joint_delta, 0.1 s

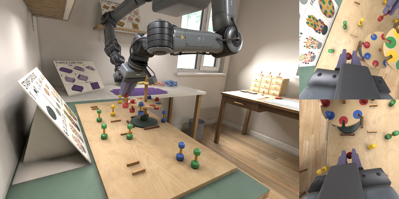R joints 50 47 -117 105 -20 -10 28, 226 -110 136, -10 53 -84, 98 19 0, 19. L joints -8 14 0 102 -84 -46 8, 335 140 195, 10 -51 -85, -98 -18 -1, 19. Torso joints 774. Base. Camera 573 730 335, -50 -83 -25, -87 50 6

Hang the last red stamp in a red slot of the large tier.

R478481511519521447537481 L461608476543524600514481 B500500500
